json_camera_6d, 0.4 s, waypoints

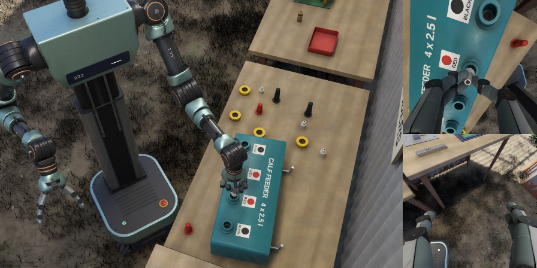R -490 271 1536, 19 95 25, -85 29 -44, 126, tips 0 -75 146, 12 74 147, -12 74 147. L 124 208 1670, 6 58 81, -100 4 4, 4, tips 0 11 145, 12 -10 146, -12 -11 146. Base. Camera 1685, -3 -58 -81
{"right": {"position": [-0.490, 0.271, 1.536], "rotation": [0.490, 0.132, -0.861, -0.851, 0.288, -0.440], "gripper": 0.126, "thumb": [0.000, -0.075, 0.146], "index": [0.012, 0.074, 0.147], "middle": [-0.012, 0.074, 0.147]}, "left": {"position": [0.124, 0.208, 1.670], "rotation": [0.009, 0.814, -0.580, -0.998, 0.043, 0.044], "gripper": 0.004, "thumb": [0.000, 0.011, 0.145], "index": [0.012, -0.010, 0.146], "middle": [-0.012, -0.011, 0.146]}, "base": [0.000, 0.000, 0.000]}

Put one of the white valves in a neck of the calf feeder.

{"right": {"position": [-0.490, 0.271, 1.536], "rotation": [0.490, 0.133, -0.861, -0.851, 0.288, -0.440], "gripper": 0.126, "thumb": [0.000, -0.075, 0.146], "index": [0.012, 0.074, 0.147], "middle": [-0.012, 0.074, 0.147]}, "left": {"position": [0.120, 0.221, 1.685], "rotation": [0.009, 0.815, -0.579, -0.997, 0.048, 0.052], "gripper": 0.000, "thumb": [0.000, 0.004, 0.142], "index": [0.012, -0.006, 0.144], "middle": [-0.012, -0.004, 0.143]}, "base": [0.000, 0.000, 0.000]}
